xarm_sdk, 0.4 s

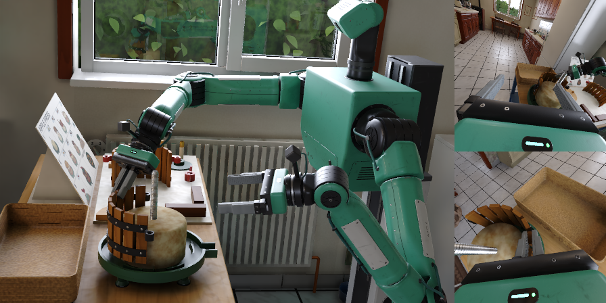R 729 89 185, 50 48 -73, 69 -72 0, 9. L 539 417 313, 88 -42 -20, -41 -91 13, 110. Base. Camera 889 1539 801, -27 -91 -32, -96 26 7
right.set_servo_cartesian([729.5, 89.4, 185.0, -179.7, -43.4, 43.4])
right.set_gripper_position(68)
left.set_servo_cartesian([539.0, 416.7, 312.8, 147.4, -76.4, 7.7])
left.set_gripper_position(850)
base.move(0.0, 0.0, 0.0)

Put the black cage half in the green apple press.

right.set_servo_cartesian([716.1, 91.9, 172.7, -179.2, -43.5, 43.2])
right.set_gripper_position(0)
left.set_servo_cartesian([538.9, 416.8, 312.7, 147.6, -76.4, 7.5])
base.move(0.1, 0.0, 0.0)
